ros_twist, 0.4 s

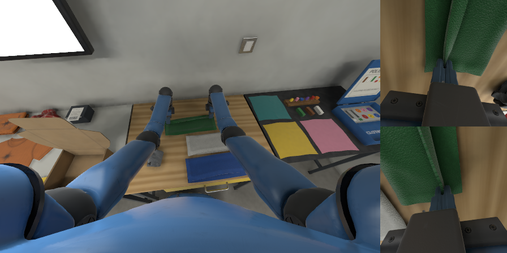R 677 -148 832, -3 0 -100, 99 13 -3, 3. L 627 154 832, -19 6 -98, -97 -16 18, 4. Base. Head 0 56. Camera 102 0 1552, 56 0 -83, 0 -100 0

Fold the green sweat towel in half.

right_twist: {linear: {x: 0.020, y: 0.001, z: -0.010}, angular: {x: 0.00, y: -0.02, z: 0.00}}
right_gripper: {position: 0.023}
left_twist: {linear: {x: 0.015, y: 0.004, z: -0.011}, angular: {x: -0.02, y: 0.05, z: 0.00}}
left_gripper: {position: 0.021}
cmd_vel: {linear: {x: 0.000, y: 0.000}, angular: {z: 0.000}}
head: {pan: 0.00, tilt: 0.00}
